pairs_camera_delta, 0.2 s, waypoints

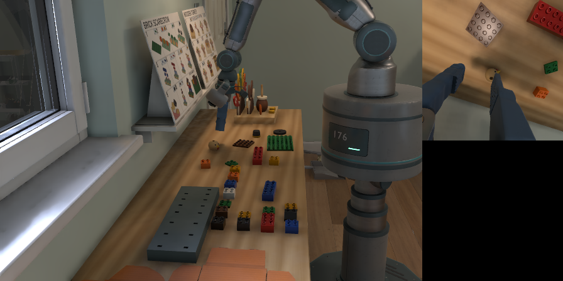R 33 -49 1688, -12 94 32, -6 32 -95, 54. Base. Camera 569, -4 -95 -31

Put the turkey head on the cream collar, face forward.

position x=-15 y=+23 z=-14 rotation rx=+0.0 ry=-0.6 rz=+0.6 | base forward=+0 left=+0 turn_left=+0.0
